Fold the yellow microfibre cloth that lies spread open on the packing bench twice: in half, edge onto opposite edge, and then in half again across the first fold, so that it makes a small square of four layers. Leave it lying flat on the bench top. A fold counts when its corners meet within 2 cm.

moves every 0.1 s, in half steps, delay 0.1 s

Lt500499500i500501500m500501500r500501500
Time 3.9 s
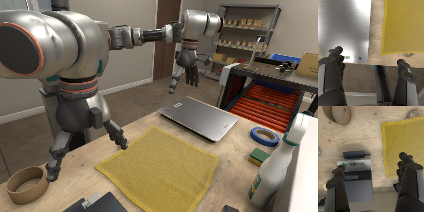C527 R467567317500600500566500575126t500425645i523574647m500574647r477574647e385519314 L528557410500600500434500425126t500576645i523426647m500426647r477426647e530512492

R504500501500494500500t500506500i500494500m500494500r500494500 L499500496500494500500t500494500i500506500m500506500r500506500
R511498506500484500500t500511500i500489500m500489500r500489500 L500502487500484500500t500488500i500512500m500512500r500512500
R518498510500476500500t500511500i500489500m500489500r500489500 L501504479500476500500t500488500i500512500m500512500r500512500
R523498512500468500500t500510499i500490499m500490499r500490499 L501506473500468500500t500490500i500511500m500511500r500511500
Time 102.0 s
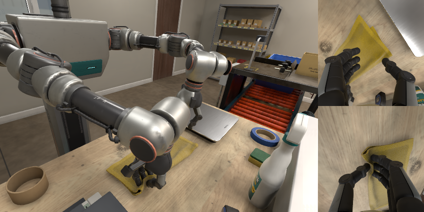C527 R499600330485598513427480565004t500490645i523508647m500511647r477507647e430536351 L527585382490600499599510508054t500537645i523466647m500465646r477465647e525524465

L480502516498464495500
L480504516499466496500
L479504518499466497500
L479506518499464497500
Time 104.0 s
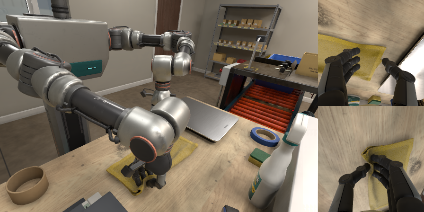C527 R499600330485598513427480565004t500490645i523508647m500511647r477507647e430536351 L510594396509599493545502589054t500537645i523466647m500465646r477465647e529522478

L500522500
L497544501
L499548502
L500542500
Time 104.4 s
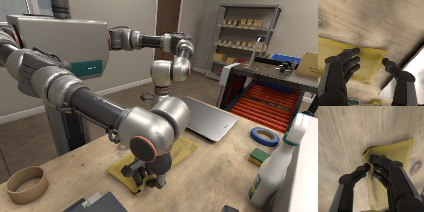C527 R499600330485598513427480565004t500490645i523508647m500511647r477507647e430536351 L510600396508599493545502589054t500537645i523466647m500465646r477465647e529524477

L500532500
L500522500
hold
Li500499500
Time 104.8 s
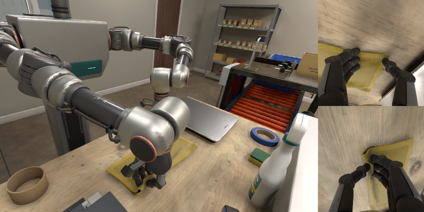C527 R499600330485598513427480565004t500490645i523508647m500511647r477507647e430536351 L510605396509599493545502589054t500537645i523466647m500465646r477465647e529528477

hold
Lr500500499
L500506500t500497500i500503500m500503500r500503500
L499506497t500495500i500505500m500505500r500505500
L498506495
L498506495t500495500i500505500m500505500r500505500
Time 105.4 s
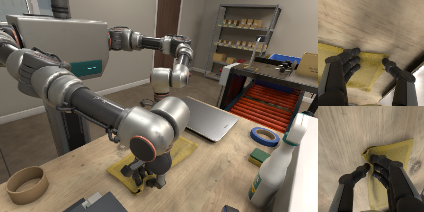C527 R499600330485598513427480565004t500490645i523508647m500511647r477507647e430536351 L510605396509599493545502589052t500536645i523467647m500467647r477467647e529528476

L498506495t500495500i500505500m500505500r500505500
L498506495t500495500i500505500m500505500r500505500
L498506495t500494500i500505500m500505500r500505500
L498506495i500505500m500505500r500505500
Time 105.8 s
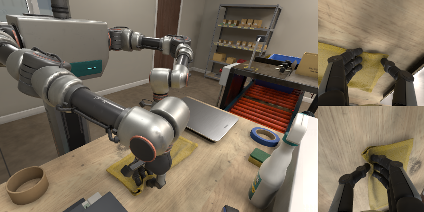C527 R499600330485598513427480565004t500490645i523508647m500511647r477507647e430536351 L509605394509599493545502589043t500533645i523472647m500472647r477472647e529528475

L498506495t500494500i500505500m500505500r500505500
L496506492t500494500i500505500m500505500r500505500
L496506492t500494500i500505500m500505500r500505500
L498506495t500494500i500505500m500505500r500505500
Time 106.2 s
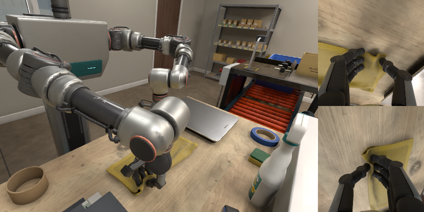C527 R499600330485598513427480565004t500490645i523508647m500511647r477507647e430536351 L508605393509599493545502589033t500528645i523478647m500477647r477477647e528528474

L498506495t500494500i500505500m500505500r500505500
L498506495t500494500i500505500m500505500r500505500
L498506495t500494500i500505500m500505500r500505500
L498506495t500494500i500505500m500505500r500505500
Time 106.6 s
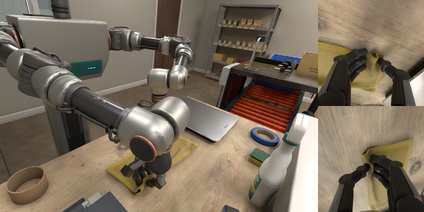C527 R499600330485598513427480565004t500490645i523508647m500511647r477507647e430536351 L508605392509599493545502589023t500523645i523483646m500483646r477483646e528528472

L498506495t500494500i500505500m500505500r500505500
Lt500494500i500505500m500505500r500505500
L499506497t500494500
Lt500494500i500502500
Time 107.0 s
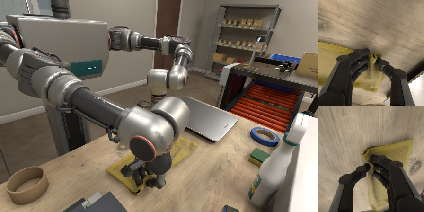C527 R499600330485598513427480565004t500490645i523508647m500511647r477507647e430536351 L507605391509599493545502589012t500517645i523489646m500488647r477488647e528529471

Lt500494498i500503499m500503499r500503499
Lt500484493i500509497m500509497r500509497
Lt500477487i500513494m500514494r500513494
Lt500482490i500510496m500512495r500510496
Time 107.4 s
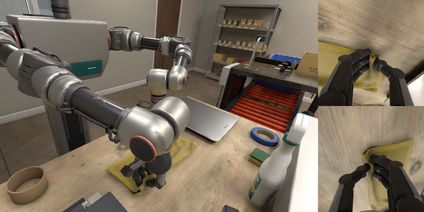C527 R499600330485598513427480565004t500490645i523508647m500511647r477507647e430536351 L507605390509599493545502589004t500512644i523492646m500490646r477491646e528529471

L501504503t500486493i500504498m500511496r500506498
Lt500489495i500499501m500510497r500502500
Lt500491496i500498502m500509498r500501500
R502496501 L502494501t500492497i500497502m500508498r500500501
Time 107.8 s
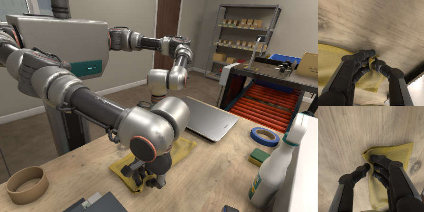C527 R499600330485598513427480565004t500490645i523508647m500511647r477507647e430536351 L507605391509599493545502589002t500509643i523500642m500489646r477497644e528529471

R502488501 L504478499t500493497
R504478501 L508456496t500494498i500498501m500507498r500499500
R506468502498500499500 L512436496t500496498i500498501m500506498r500499500
R508460503496500494500 L517424493499502497500t500498499i500497501m500506499e499454504
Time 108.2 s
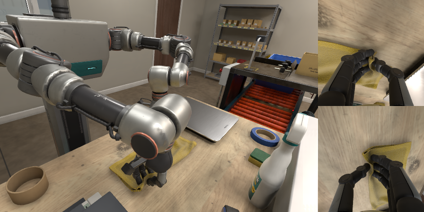C527 R500598330485598513427480565004t500490645i523508647m500511647r477507647e431535351 L508601390508599493545502589003t500510644i523498644m500489647r477496645e528526472

R508456503493500491500 L523416489498504495500t500499500m500505499r500499501
R509454499491500489500 L524412485498506495500t500499500i500497501r500499501
R513456498491500489500 L529412483t500499500i500498501m500504499r500499501
R515456499491500489500 L536416481498504495500t500499500
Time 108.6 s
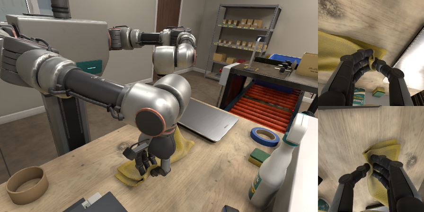C527 R502588330491599508426488566004t500489645i523508647m500511647r477507647e426526345 L513582388511599491548503588004t500511645i523495645m500490647r477494646e528517473

R518458498491500489500 L541420478498504495500
R518458496491500489500 L543422475498504495500
R519458494491500489500 L546426471498506495500
R519456494489500488500 L549428468498506495500t500499500
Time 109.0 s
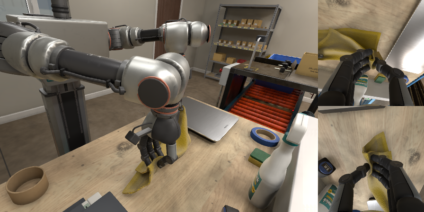C527 R506579329499600501425499566004t500489646i523508647m500511647r477507647e424519342 L522564383513598489551503586004t500512645i523494646m500490648r477493646e526509471

R519458494489500488500 L550428466496504494500
R519458494491500490500 L552430467496504494500
R520458496491500490500 L552430467496504494500
R520460496489500488500 L550430465498504495500
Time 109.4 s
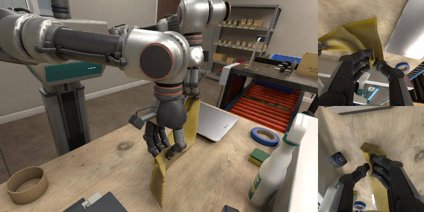C527 R510570328508599493425510566004t500489646i523508647m500511647r477507647e423513342 L533548376516598486554503584004t500512645i523494646m500490647r477493646e522503466

R518460496489500488500 L550430465498504493500
R516460495491500489500 L546436465496504492500
R516466495493500491500 L541444468496504494500
R514472496493500491500 L534454474498504495500
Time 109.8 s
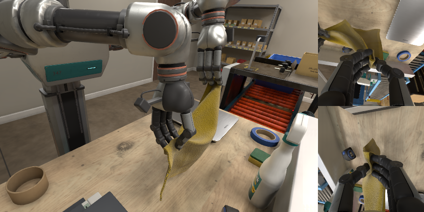C527 R514561327516598486427521565004t500489646i523508647m500511647r477507647e422508343 L544533368519597484557503582004t500512645i523494646m500490648r477493646e516497456

R511478498494500494500 L529464478
R507486498 L518478485
R503494499499500497500 L506490494499500497500
L503498499
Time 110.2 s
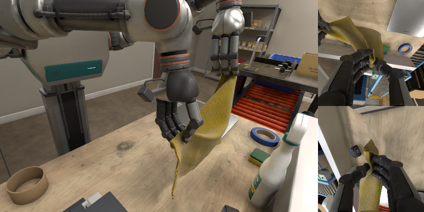C527 R517556326520596482428527564004t500489646i523508647m500510647r477507647e423505344 L550525363520596482559503581004t500512645i523494646m500490648r477493646e508495447

hold
hold
hold
hold
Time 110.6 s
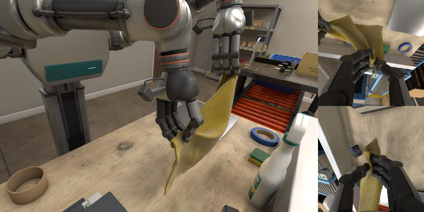C527 R517555326521596482428528564004t500489646i523508647m500510647r477507647e422505344 L550525363521596482559503581004t500512645i523494646m500490648r477493646e508495447

hold
hold
hold
hold
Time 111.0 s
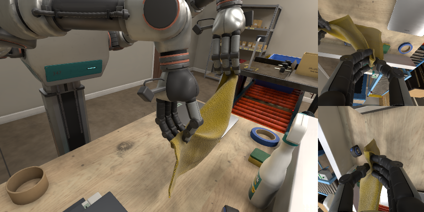C527 R517555326521596482428528564004t500489646i523508647m500510647r477507647e422505344 L550525363521596482559503581004t500512645i523494646m500490648r477493646e508495447

hold
hold
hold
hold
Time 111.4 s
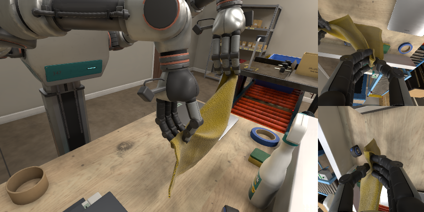C527 R517555326521596482428528564004t500489646i523508647m500510647r477507647e422505344 L550525363521596482559503581004t500512645i523494646m500490648r477493646e508495447

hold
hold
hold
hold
